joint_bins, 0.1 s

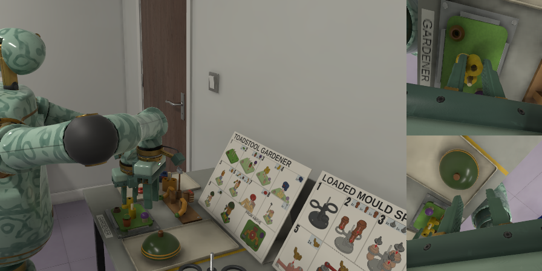R joints 129 58 -118 124 -107 94 -112, 410 -255 196, 0 1 -100, -57 -82 -1, 37. L joints 76 11 -83 102 122 -138 -126, 400 28 70, -2 19 -98, 100 7 -1, 24. Torso joints 291. Base. Camera 194 -1164 654, 35 89 -29, 93 -37 1

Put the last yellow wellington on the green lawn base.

128 128 128 128 128 128 128 85 124 127 129 126 123 129 125 33 128 128 128 128
